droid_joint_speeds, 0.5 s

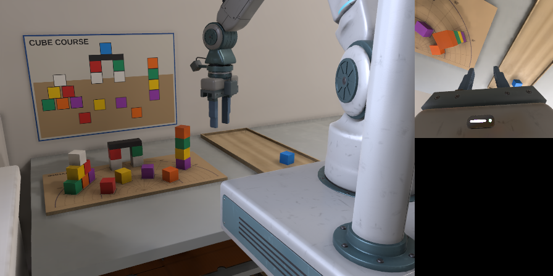R joints 20 35 30 109 -26 42 -3, 543 24 140, 1 0 -100, 46 -89 1, 44. Torso joints 537. Base. Camera -318 469 382, 87 -41 -29, -43 -90 -1

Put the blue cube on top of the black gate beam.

[0.36, 0.06, -0.17, 0.18, -0.03, -0.26, -0.16, 0.60, 0.000, 0.000, 0.000, 0.000]
